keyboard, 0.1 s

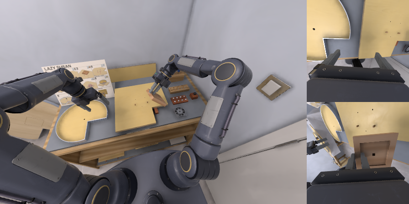R -6 477 453, -60 69 -41, 73 68 8, 18. L -324 488 350, 25 97 6, 94 -26 24, 110. Base. Head -14 52. Camera 691, 0 79 62, 100 0 0

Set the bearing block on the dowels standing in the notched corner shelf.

R> a23 f11 w5 i5 l7 x18
